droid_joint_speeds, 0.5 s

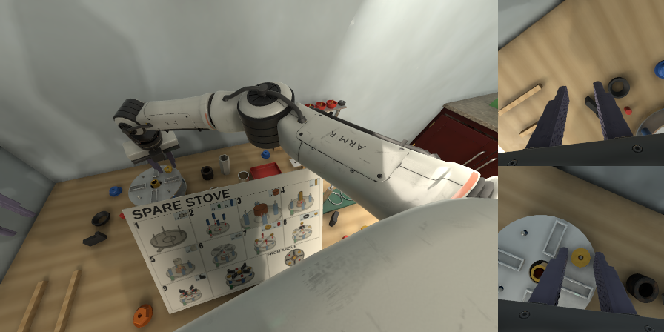R joints 90 -12 -107 42 -92 66 -131, 621 79 918, 31 5 -95, 14 -99 0, 37. L joints 108 56 -116 77 103 -81 76, 520 418 976, 0 0 -100, 85 -52 0, 36. Torso joints 402. Base. Head -24 49. Camera 141 -31 1369, 60 -27 -75, -41 -91 0

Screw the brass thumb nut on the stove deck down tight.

[0.36, 0.57, 0.01, 0.85, 0.18, 0.18, 0.23, 0.71, -0.07, -0.41, 0.04, -0.05, 0.08, 0.06, 0.99, 0.72, -0.002, 0.000, 0.000, 0.000, 0.00, 0.00]
